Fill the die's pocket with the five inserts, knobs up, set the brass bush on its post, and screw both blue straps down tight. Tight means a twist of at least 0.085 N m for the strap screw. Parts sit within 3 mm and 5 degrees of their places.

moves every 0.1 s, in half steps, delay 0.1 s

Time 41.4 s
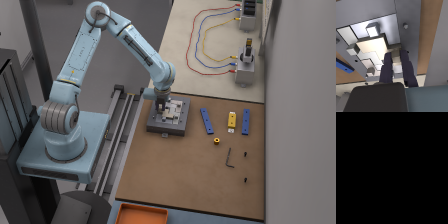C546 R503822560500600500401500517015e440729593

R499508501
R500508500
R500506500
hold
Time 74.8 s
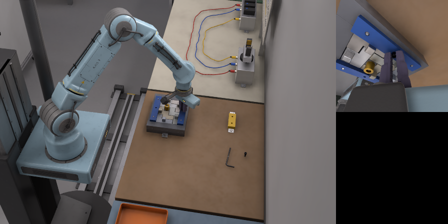C546 R524821561500600500563500422008e465713556

R500504500500620503500
R501504499499620501500
R500504497499622501500
R500504497501620501500e487536555
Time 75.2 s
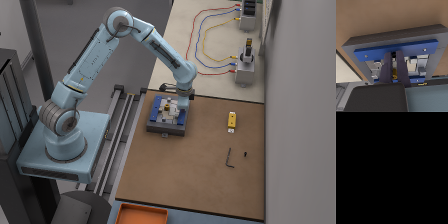C546 R525821561500600500468500405008e461719570

R500504497501620501500
R499504496499622501500
R499504496499620501500
R497504497500620500500
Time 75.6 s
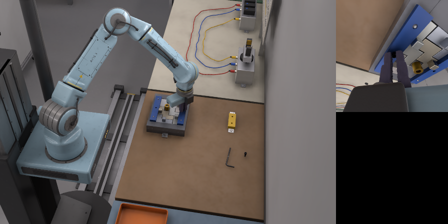C546 R526821560500600500406500466008e458727581

R497504497500612500515e492550548
R502506496501570501509
R506506497500516500500
R507506502500454500500
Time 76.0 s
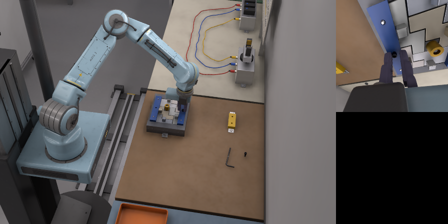C546 R526821560500600500404500528017e458734587

R504504507500406500500
R500498508500386500500
R497498508500382500500e508460458
R497500508500382500500e508464458
